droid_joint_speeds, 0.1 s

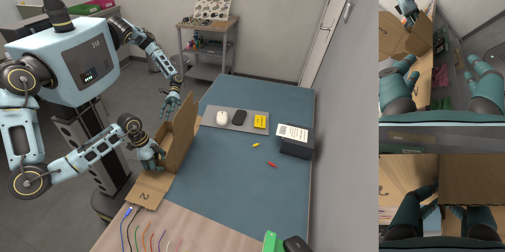R joints 24 39 -57 123 24 -90 -29, 399 -122 822, 34 1 -94, -4 100 0, 0, tips 19 -4 129, 19 10 128, -19 7 128, -19 -7 128. L joints -36 63 -11 108 140 -48 -73, 287 192 815, 21 -92 -34, -75 7 -65, 91, tips 19 54 131, 19 -54 131, -19 -53 131, -19 54 131. Torso joints 712. Base. Camera 724 -505 1467, -32 67 -67, 92 38 -6

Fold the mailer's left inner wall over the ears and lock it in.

[0.00, 0.00, 0.00, 0.00, 0.00, 0.00, 0.00, 1.00, 0.000, 0.000, 0.000, 0.000, 0.000, 0.000, 0.000, 0.000, 0.000, 0.000, 0.000, 0.000, -0.31, -0.34, 0.33, -0.19, -0.11, -0.26, -0.89, 0.18, 0.000, 0.000, 0.000, 0.000, 0.000, 0.000, 0.000, 0.000, 0.000, 0.000, 0.000, 0.000, 0.000, 0.000, 0.000, 0.00]
